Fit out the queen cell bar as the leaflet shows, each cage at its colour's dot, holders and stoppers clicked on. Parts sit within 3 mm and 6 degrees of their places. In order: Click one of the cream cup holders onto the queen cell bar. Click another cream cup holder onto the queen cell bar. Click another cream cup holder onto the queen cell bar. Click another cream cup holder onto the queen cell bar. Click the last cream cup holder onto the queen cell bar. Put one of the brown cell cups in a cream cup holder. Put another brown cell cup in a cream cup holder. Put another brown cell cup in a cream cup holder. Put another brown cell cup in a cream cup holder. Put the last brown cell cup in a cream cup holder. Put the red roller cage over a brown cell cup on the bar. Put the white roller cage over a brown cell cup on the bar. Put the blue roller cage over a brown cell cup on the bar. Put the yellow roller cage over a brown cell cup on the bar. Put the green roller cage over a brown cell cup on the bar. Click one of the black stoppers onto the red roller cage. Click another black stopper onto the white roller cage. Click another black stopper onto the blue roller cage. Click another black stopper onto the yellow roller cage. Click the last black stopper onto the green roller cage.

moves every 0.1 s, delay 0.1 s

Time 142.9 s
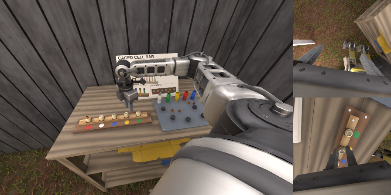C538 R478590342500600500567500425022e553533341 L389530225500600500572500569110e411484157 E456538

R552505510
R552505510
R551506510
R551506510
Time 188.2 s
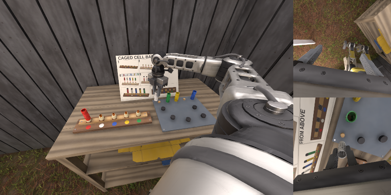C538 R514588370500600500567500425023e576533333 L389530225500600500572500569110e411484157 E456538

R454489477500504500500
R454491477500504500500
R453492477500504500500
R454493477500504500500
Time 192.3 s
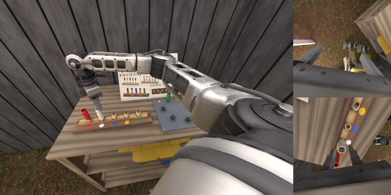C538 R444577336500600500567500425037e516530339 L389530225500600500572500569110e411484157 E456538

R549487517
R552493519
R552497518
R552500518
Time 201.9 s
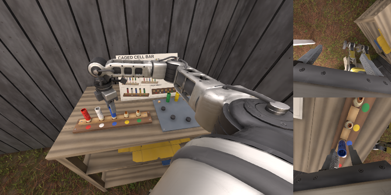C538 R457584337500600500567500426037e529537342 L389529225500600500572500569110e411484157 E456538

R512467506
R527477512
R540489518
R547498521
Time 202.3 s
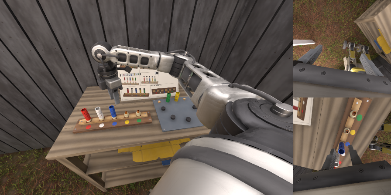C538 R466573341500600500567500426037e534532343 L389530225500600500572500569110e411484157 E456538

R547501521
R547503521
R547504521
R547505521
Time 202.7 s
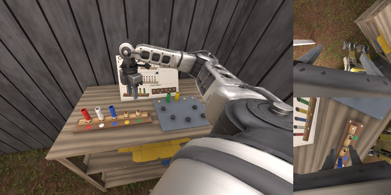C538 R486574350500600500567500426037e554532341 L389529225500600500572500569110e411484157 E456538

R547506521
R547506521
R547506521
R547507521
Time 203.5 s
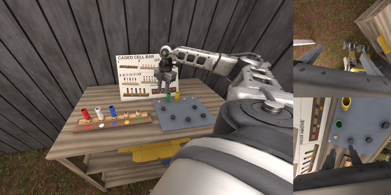C538 R527579368500600500567500426037e584531327 L389529225500600500572500569110e411484157 E456538

R545510520
R542510519
R536509516
R526508512
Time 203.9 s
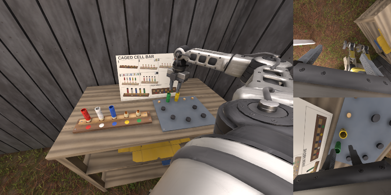C538 R546584376500600500567500426037e591529321 L389529225500600500572500569110e411484157 E456538

R517506508
R508503504
R503501501
hold
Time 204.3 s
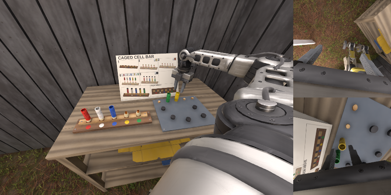C538 R552586379500600500567500426037e593529319 L389529225500600500572500569110e411484157 E456538

hold
R500512500
R500522500
R499523500
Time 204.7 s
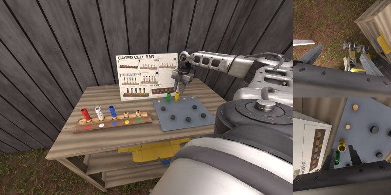C538 R552589379500600500567500425037e593529319 L389529225500600500572500569110e411484157 E456538

R499518500
R500511500
R500506500
hold
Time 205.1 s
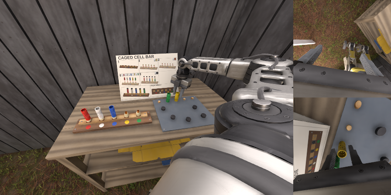C538 R552596379500600500567500425037e592529320 L389529225500600500572500569110e411484157 E456538

hold
R500499500500500500484
hold
R500500500
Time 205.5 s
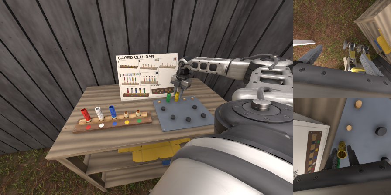C538 R552596379500600500567500425023e592529320 L389529225500600500572500569110e411484157 E456538

hold
hold
R500500500500500500497
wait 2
R499488498
R496477494
R488473484
R479475473
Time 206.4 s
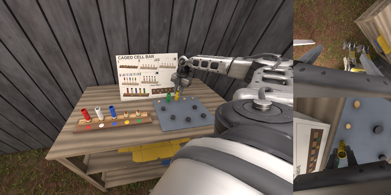C538 R551591378500600500567500426023e593529319 L389529225500600500572500569110e411484157 E456538

R471478466500502500500
R466482463500504500500
R462485464499504500500
R459487466499504500500
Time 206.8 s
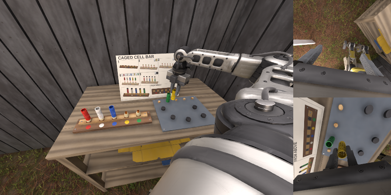C538 R540581364500600501565501424023e595528317 L389529225500600500572500569110e411484157 E456538

R456489468499504500500
R454491471499504500500
R452492474500504501500
R451494477500504501500
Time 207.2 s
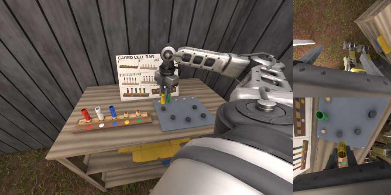C538 R521576350501600500560500420023e587530325 L389529225500600500572500569110e411484157 E456538

R450496481500504500500e457507527
R448498485499504500500e452505525
R446500490499504500500e449507522
R447503493500504500500e447507517
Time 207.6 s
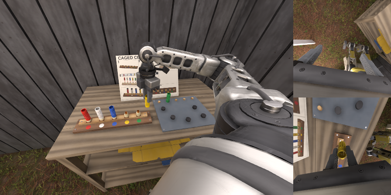C538 R499575342500600500555500417023e569534336 L389530225500600500572500569110e411484157 E456538

R452507496501504500500e453505512
R459510498500504501500e461505507
R471511499500504501500
R482510499500504501500
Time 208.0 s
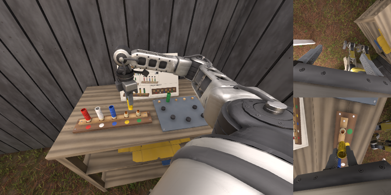C538 R478577340501600500550500413023e549536342 L389529225500600500572500569110e411484157 E456538

R492507499
hold
hold
hold
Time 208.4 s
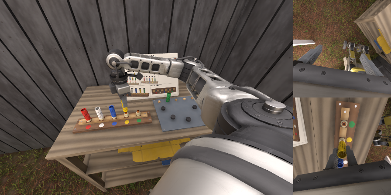C538 R473580340500600500547500412023e544537342 L389529225500600500572500569110e411484157 E456538

hold
R501506500
R501511500
R500512500
R500510501500499500500
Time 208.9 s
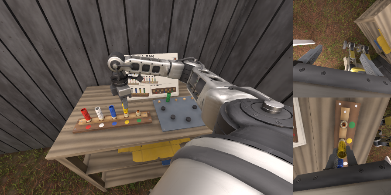C538 R474583340500600500547500412023e545538342 L389529225500600500572500569110e411484157 E456538

R500508500500497500500
R500507500500494500500
R500506500500490500500
R500505500500489500500
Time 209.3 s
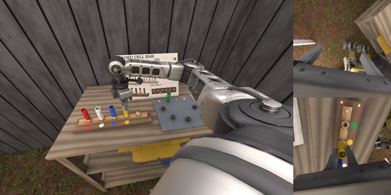C538 R474586340500600500553500415023e545540342 L389529225500600500572500569110e411484157 E456538

R500504500500488500500
R500503500500489500500
R500501500500493500500
hold
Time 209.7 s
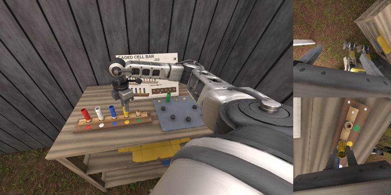C538 R474587340500600500566500425023e545540342 L389529225500600500572500569110e411484157 E456538

hold
R500501500500500500514
hold
hold
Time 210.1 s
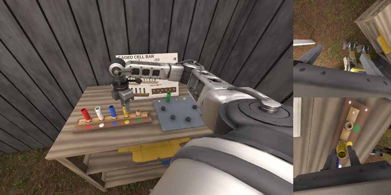C538 R474588340500600500567500426037e545540342 L389529225500600500572500569110e411484157 E456538

hold
R500498500
R500488500
R501476501
R506467504
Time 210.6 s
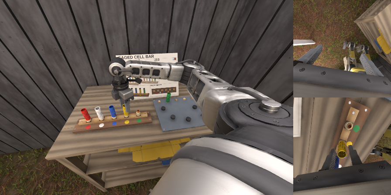C538 R474586340500600500567500426037e545540342 L389529225500600500572500569110e411484157 E456538

R514466508
R527478516
R540492524
R547501527
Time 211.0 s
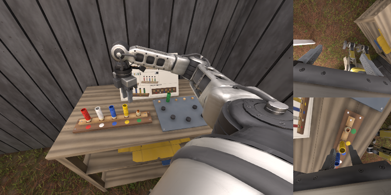C538 R480573344500600500567500426037e550535342 L389529225500600500572500569110e411484157 E456538

R547505527
R546507527
R546509527
R546510527
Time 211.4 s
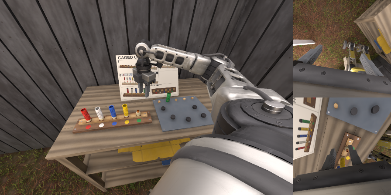C538 R500575355499600500567500426037e569534336 L389529225500600500572500569110e411484157 E456538

R546510527
R546511527
R545513526
R540513523
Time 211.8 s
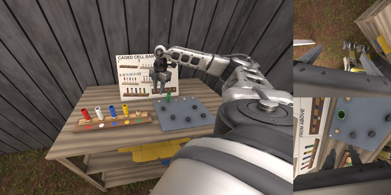C538 R520579367499600500567500426037e582532329 L389529225500600500572500569110e411484157 E456538

R535512520
R526510515
R516508510
R508505505
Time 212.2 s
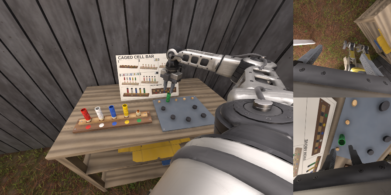C538 R535584375499600500567500426037e587531325 L389529225500600500572500569110e411484157 E456538

hold
hold
hold
hold
R499511500
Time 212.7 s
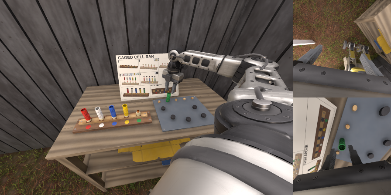C538 R538586377500600500567500425037e588531325 L389529225500600500572500569110e411484157 E456538

R498522500
R499524500
R500518500
R500511500
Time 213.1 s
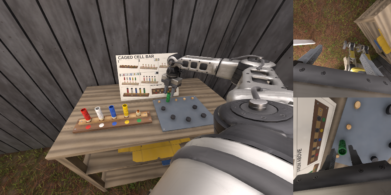C538 R537593377500600500567500426037e587532325 L389529225500600500572500569110e411484157 E456538

R500506499
hold
hold
R500500500500500500484
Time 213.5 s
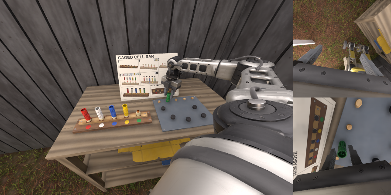C538 R537596376500600500567500426037e587532325 L389529225500600500572500569110e411484157 E456538

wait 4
R500500500500500500497
hold
hold
R498488499
R494477496
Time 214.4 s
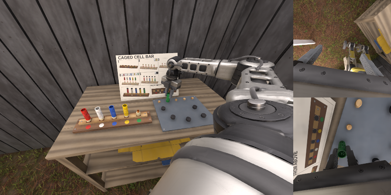C538 R537596376500600500567500426023e587532325 L389529225500600500572500569110e411484157 E456538

R483474487
R471477478
R462480473500503499500
R458484470500505499500e484502513
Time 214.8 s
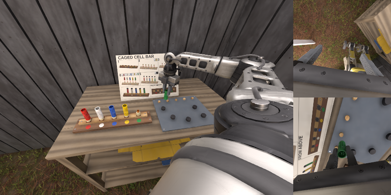C538 R530586371500600500567500426023e586532326 L389529225500600500572500569110e411484157 E456538

R456487469500506500500e481501514
R456490468500507501500
R456492467499507500500
R456494468499506500500
